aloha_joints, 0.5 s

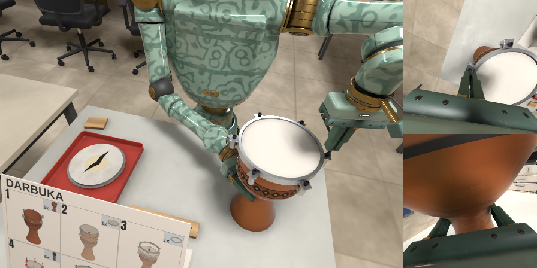R joints 28 -7 -57 75 -24 -12 -138, 486 221 129, 63 77 -10, 77 -63 0, 82. L joints 129 58 -112 102 143 -111 89, 479 324 344, -1 0 -100, 21 -98 0, 4. Torso joints 295. Base. Camera 895 109 732, -68 -12 -72, -23 97 5
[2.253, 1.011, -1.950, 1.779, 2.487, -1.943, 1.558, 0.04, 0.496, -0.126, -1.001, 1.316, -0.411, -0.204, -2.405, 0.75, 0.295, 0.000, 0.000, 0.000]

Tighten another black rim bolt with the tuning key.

[2.265, 1.012, -1.966, 1.782, 2.480, -1.926, 1.636, 0.00, 0.496, -0.127, -1.000, 1.315, -0.411, -0.204, -2.405, 0.65, 0.295, 0.000, 0.000, 0.000]
